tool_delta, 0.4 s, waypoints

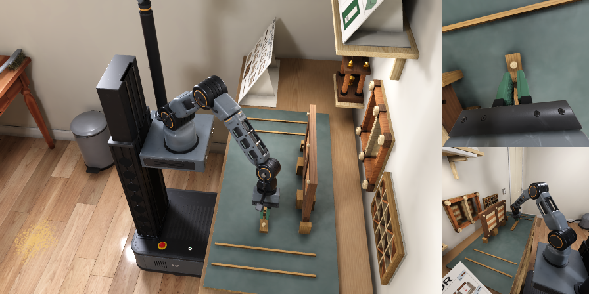R 122 1253 865, -5 94 -34, -99 0 15, 11. Base. Camera 1322, -2 72 70, 100 3 0

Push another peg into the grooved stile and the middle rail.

R488491457520502518495 B500500500
